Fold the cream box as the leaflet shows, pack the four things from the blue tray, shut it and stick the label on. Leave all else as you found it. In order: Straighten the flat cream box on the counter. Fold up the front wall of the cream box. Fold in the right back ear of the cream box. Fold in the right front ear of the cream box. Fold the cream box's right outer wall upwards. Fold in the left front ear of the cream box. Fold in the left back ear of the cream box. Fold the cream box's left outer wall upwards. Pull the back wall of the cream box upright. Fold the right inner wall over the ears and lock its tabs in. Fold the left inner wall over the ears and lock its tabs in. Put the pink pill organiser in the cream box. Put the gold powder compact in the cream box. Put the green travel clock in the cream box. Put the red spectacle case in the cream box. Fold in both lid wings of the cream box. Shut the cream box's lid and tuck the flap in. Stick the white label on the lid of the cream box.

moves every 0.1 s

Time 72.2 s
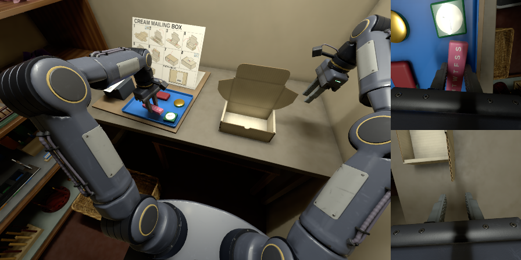C552 R608596365482598504528501596034e595559291 L454621375500600500451500413029e439539302 E516552

L540483487500495500500
L552488484500494500500
L557490482500494500500
L558491482500494499500
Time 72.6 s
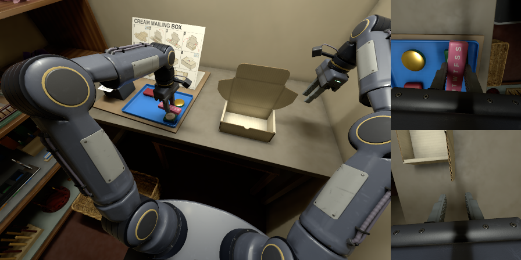C552 R608596365482598504528501596034e595559291 L476616369500600500458500409029e443537300 E516552

L558491482500494499500
L558492482500494500500
L559493485500495500500e528500508
L559495489500496499500
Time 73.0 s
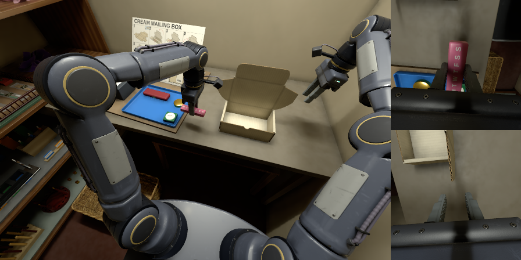C552 R608597365482598504528501596034e595559291 L502613362500600500466500406029e452537302 E516552

L560497493500497499500
L561498496500497500500
L561499498
L561500499500498499500
